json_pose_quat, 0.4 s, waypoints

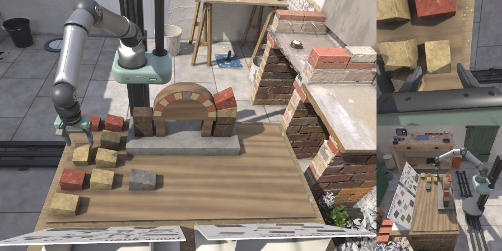R 665 -138 92, 0 0 -100, 0 -100 0, 72. Base. Camera 1344 181 858, -71 9 -70, 6 100 7
{"arm": {"position": [0.665, -0.138, 0.092], "rotation": [0.002, -1.000, 0.002, 0.000], "gripper": 0.072}, "base": [0.000, 0.000, 0.000]}

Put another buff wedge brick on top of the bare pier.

{"arm": {"position": [0.666, -0.137, 0.037], "rotation": [-0.002, -1.000, 0.011, 0.001]}}
